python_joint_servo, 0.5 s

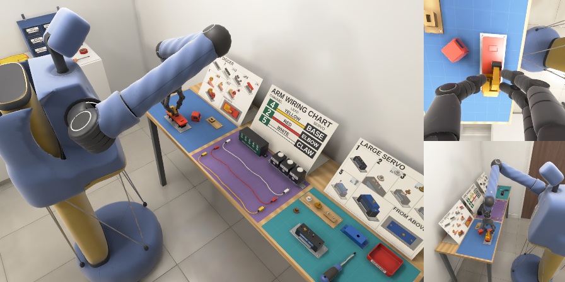R joints 114 2 -111 116 -63 15 15, 540 153 107, -3 -3 -100, -99 -13 3, 27, tips 0 -27 178, 15 22 179, -15 21 178. Torso joints 607. Base. Camera 48 -1158 1154, 36 63 -69, 87 -50 0
arm.servo_j([1.991, 0.042, -1.935, 2.024, -1.105, 0.270, 0.254])
arm.gripper.move(0.027)
arm.move_thumb(0.000, -0.027, 0.178)
arm.move_index(0.015, 0.022, 0.179)
arm.move_middle(-0.015, 0.021, 0.178)
torso.move(0.607)
base.move(0.000, 0.000, 0.000)

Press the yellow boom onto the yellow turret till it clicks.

arm.servo_j([1.984, 0.061, -1.930, 2.036, -1.089, 0.256, 0.251])
arm.gripper.move(0.023)
arm.move_thumb(0.000, -0.023, 0.177)
